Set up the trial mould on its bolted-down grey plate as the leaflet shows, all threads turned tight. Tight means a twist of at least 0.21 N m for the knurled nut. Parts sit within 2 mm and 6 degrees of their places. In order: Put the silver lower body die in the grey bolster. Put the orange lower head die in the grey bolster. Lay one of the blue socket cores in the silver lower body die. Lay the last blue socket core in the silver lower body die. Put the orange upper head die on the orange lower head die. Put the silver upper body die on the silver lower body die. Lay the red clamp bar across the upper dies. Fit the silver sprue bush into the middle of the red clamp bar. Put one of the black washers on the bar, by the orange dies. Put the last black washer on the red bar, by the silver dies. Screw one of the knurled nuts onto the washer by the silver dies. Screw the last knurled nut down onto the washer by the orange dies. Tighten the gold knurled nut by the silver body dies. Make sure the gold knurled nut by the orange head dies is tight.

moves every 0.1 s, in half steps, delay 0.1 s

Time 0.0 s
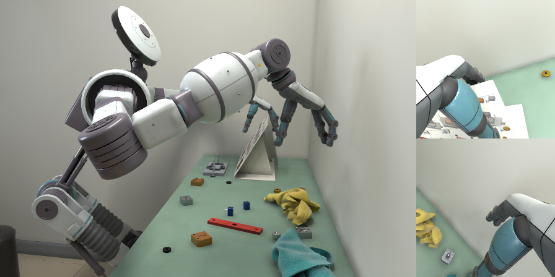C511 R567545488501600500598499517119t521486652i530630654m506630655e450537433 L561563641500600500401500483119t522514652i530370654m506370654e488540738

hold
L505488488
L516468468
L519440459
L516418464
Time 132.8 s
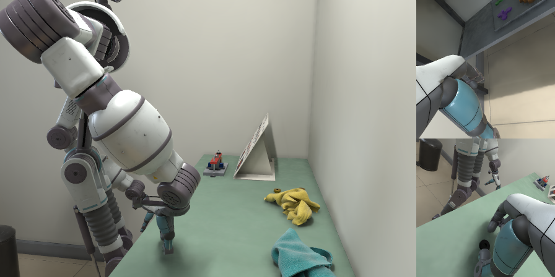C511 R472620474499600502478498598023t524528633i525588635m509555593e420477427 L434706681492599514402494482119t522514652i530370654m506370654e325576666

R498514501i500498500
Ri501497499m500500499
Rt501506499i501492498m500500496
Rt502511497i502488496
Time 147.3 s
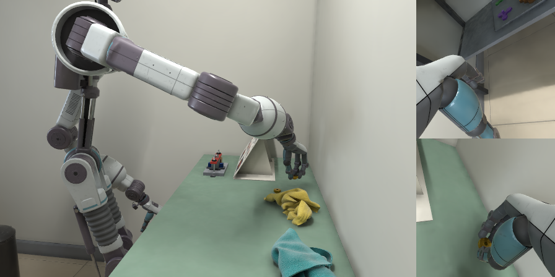C511 R589603601502600501581498559017t521538653i534576655m509577654e504516496 L434706681492599514402495482119t522514652i530370654m506370654e325576666

R383474491501488502500t505535486e465490433
R379480493499486502500t504534487m499483492e466494441
R382478504499486502500i497483494e471494452
R386478524501486502500e481498470
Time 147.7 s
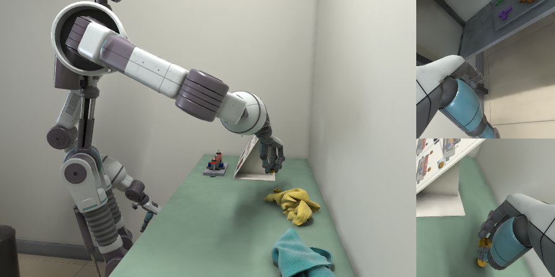C511 R563597600503600501575497566017t522538653i533576655m508576654e497514482 L434706681492599514402495482119t522514652i530370654m506370654e325576666

R389480542501486502500e491504490
R399478562499486502500e504510513
R413478578499488502500t504534486i498482493m500483492e519514536
R421480591499488502500e528518552
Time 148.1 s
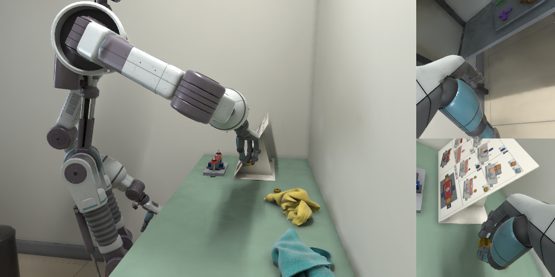C511 R541592611503600501568497573017t522538653i533576655m508576654e494515480 L434706681492599514402495482119t522514652i530370654m506370654e325576666

R426480595501486502500e532520564
R431478598501488502500t504536485i496482493m499482491e534518571
R431480598501488502500e532520578
R431478598501488502500e531520583
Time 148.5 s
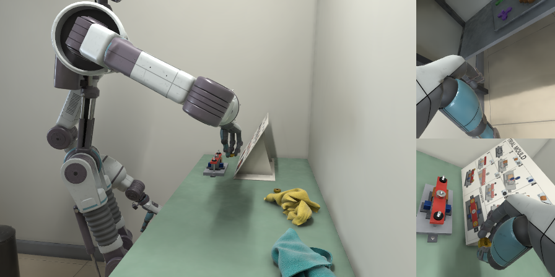C511 R525587632502600501561498579017t522539652i535575654m508576654e501519493 L434706681492599514402495482119t522514652i530370654m506370654e325576666

R431478598500488500500t504536485i496482493m500481491e528518588
R438498585500488500500t504537484i496481492e520524582
R455526566500492500500e506530563
R472546540500496500500e495534539
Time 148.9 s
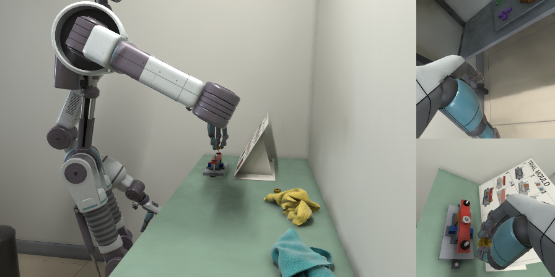C511 R511585651501600501554498584016t522539652i534575654m508576654e507524511 L434706681492599514402495482119t522514652i530370654m506370654e325576666

R488542516502498499500e490526516
R498530501t504538483m500480490
R499514498
hold
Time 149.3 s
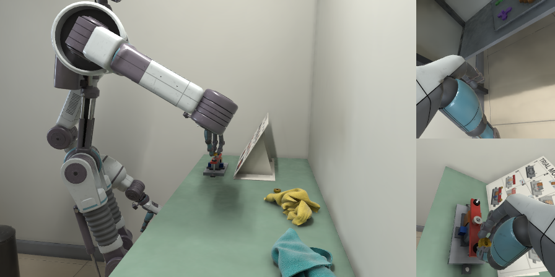C511 R508594655501600502553498585016t522539652i534575654m508576654e505529517 L434706681492599514402495482119t522514652i530370654m506370654e325576666

hold
R498502501501500498500
R499504502501500496500t503537485m499481491
R498506501
